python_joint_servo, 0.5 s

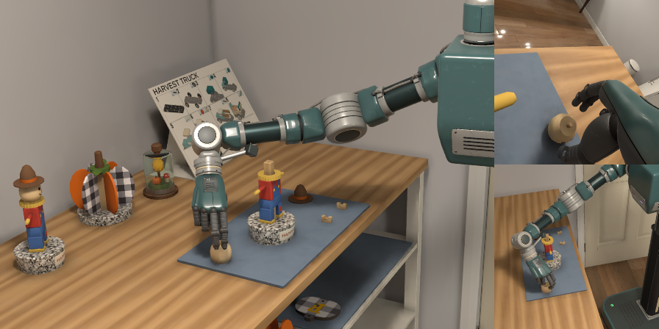R joints 62 -2 -55 39 82 -85 -87, 587 104 71, 0 -1 -100, -45 89 -1, 63, tips 15 8 125, 24 86 125, 6 85 125, -10 40 66, -22 39 59. Torso joints 789. Base. Camera -116 1485 816, 39 -85 -35, -92 -40 -5
arm.servo_j([1.090, -0.028, -0.959, 0.678, 1.438, -1.485, -1.516])
arm.gripper.move(0.063)
arm.move_thumb(0.015, 0.008, 0.125)
arm.move_index(0.024, 0.086, 0.125)
arm.move_middle(0.006, 0.085, 0.125)
arm.move_ring(-0.010, 0.040, 0.066)
arm.move_little(-0.022, 0.039, 0.059)
torso.move(0.789)
base.move(0.000, 0.000, 0.000)

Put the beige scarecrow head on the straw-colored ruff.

arm.servo_j([1.110, -0.041, -1.124, 0.574, 1.594, -1.387, -1.598])
arm.gripper.move(0.041)
arm.move_thumb(0.015, 0.019, 0.125)
arm.move_index(0.024, 0.073, 0.125)
arm.move_middle(0.006, 0.074, 0.125)
arm.move_little(-0.021, 0.039, 0.058)
